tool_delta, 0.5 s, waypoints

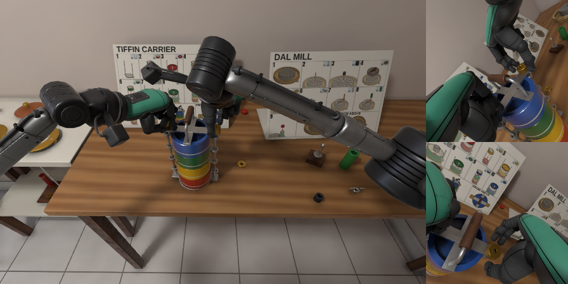R 4 323 365, -1 100 0, 22 0 98, 37, tips 15 21 124, 24 72 125, 7 73 125, -10 41 61, -22 39 56. L -100 329 370, 26 93 26, -66 36 -66, 0, tips 21 -44 80, 17 -51 125, 7 -44 75, -10 -40 66, -22 -39 59. Base. Head 0 42. Camera 541, 0 72 70, 100 0 0

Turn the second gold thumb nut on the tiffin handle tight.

R499501501500499485500t500499500i500500500r500500504l500500503 L499505510497500500500t500500500i500501499m500500500r500500500l500500500 B500500500
